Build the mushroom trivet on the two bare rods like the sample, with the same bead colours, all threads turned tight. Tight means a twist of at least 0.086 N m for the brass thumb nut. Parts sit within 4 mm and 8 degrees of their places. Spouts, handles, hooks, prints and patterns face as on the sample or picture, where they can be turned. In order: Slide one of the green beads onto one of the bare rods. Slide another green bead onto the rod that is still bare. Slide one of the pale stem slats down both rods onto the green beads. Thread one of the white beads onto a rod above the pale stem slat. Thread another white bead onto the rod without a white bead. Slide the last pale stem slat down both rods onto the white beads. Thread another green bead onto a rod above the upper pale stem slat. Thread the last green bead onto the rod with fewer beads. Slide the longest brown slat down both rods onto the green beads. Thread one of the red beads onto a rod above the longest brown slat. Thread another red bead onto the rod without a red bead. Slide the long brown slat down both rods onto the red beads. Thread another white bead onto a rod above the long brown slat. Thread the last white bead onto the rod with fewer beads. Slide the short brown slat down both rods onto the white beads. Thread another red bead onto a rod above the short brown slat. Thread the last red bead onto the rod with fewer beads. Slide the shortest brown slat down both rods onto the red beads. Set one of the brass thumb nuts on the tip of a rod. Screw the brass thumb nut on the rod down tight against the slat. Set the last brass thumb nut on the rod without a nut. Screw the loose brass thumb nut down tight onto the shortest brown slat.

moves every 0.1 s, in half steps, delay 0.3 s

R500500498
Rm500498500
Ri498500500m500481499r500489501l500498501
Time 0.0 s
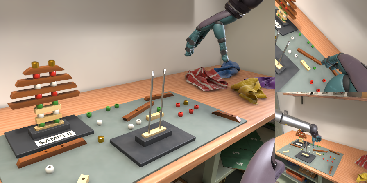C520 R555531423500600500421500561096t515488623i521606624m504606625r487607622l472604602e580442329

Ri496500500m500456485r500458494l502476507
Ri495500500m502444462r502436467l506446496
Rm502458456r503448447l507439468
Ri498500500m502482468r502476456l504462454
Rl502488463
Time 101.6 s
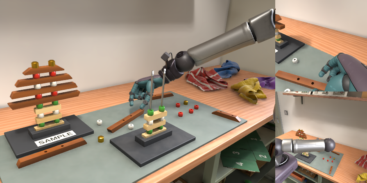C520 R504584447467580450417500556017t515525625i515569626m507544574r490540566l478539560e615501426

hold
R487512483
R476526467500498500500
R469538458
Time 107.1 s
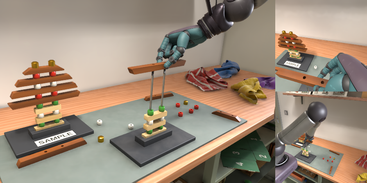C520 R522536408453580463439500579005t515532624i515561625m507545563r490542556l478542551e630437398

hold
hold
R500526498t503518494i503482493r500501500
R500558498
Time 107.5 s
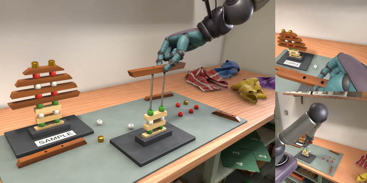C520 R522538408453580463439500579005t515532624i515561625m507545563r490542556l478542551e629438399

R500596498
R500620498
R502620498500502500500
R503604496
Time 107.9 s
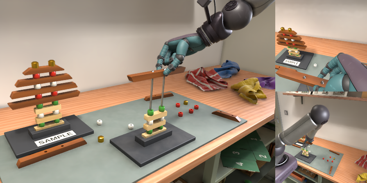C520 R522543408453580463439500579005t516532624i515560625m507545563r490543556l478542551e629441402

R503574496
R501548496
R500526498
hold
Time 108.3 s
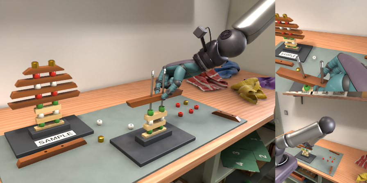C520 R522561408452580463439500579005t516532624i515560625m507545563r490543556l478542551e626457414

hold
hold
hold
R502498498t501509497i501491497
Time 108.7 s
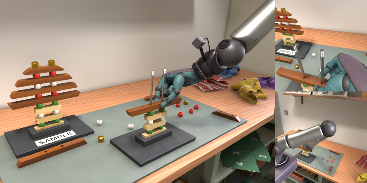C520 R522565408452580463439500579005t516532624i515560625m507545563r490543556l478542551e625463417

Rt500501500i500499500
R504496501t500498500i500502500
Rt500496500i500504500
R506494503t500493500i500507500m500500502r500499502l500499501
R509490506m500497504r500500504l501497503
R518482512500504500500t500497500m499498508r500499504l500499504
R532474522500510498500m499499507r500497504l500499503
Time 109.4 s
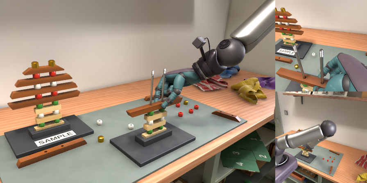C520 R522565408452580463439500579009t515530624i515563626m507545563r490543556l478542551e626463417

R554468539503520496500m499501506r500497504l500499506
R573466554505530493500m500500502r500499504
R591474570506536491500m500500502r500501503l501500504
R601486580506542489500m500500502r500500502
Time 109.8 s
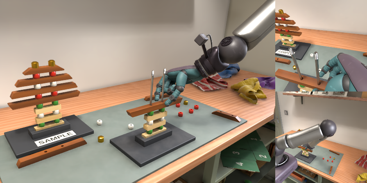C520 R524563410452580464441500581016t515525624i515569626m506542570r490542561l478540554e628460415

R604504587504544489500r500500502
R601520592504546489500
R590540594504546489500m500501501
R576558596505546487500
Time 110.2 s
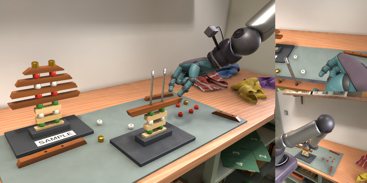C520 R537559420450583475456500590016t515525624i515569626m506543573r490541565l479539559e634451407

R563576595503546486500e462534542
R553586595501546486500e452548552
R553588595501544486500
R556582594500538488500
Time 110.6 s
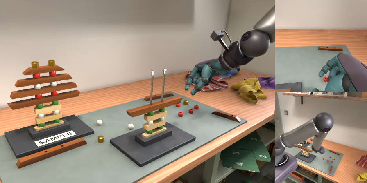C520 R552564436451586489480500598017t515525624i515569626m506543574r490540566l479539560e635449405

R554570583502528490500
R546554568
R531532542
R516516521
